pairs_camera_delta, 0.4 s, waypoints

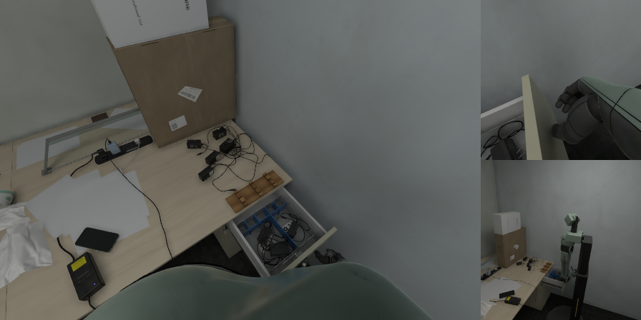R 369 418 898, -21 -6 98, 95 21 22, 36, tips 17 30 148, 31 85 150, 8 85 150, -14 48 80. Base. Head -39 50. Camera 1040, 0 -64 -77

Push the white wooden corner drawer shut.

position x=-48 y=-54 z=+47 rotation rx=+1.5 ry=-3.4 rz=-1.4 grip=+5 thumb thumb_x=+4 thumb_y=-5 thumb_z=+1 ring ring_x=+0 ring_y=+1 ring_z=+0 | base forward=+0 left=+0 turn_left=+0.0
